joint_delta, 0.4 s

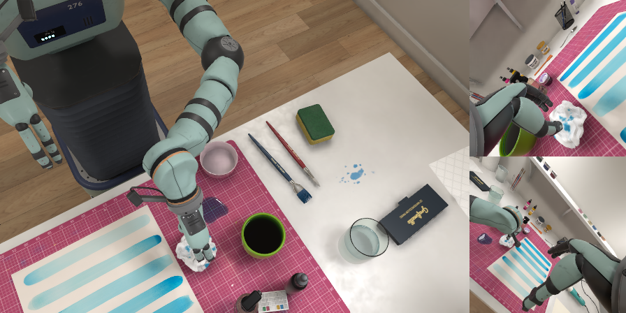R joints 134 66 -69 106 130 -117 109, 527 -114 1091, 0 0 -100, 100 0 0, 81, tips 13 -10 103, 18 89 104, 3 90 105. L joints 97 28 -56 65 73 -93 83, 723 23 829, 0 0 -100, -100 0 0, 30, tips 13 -18 104, 18 -61 105, 4 -60 105. Torso joints 102. Camera 899 -40 1579, -36 28 -89, 52 85 5

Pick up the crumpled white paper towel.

L473492489496466534497500t500500500i500500499m500500500
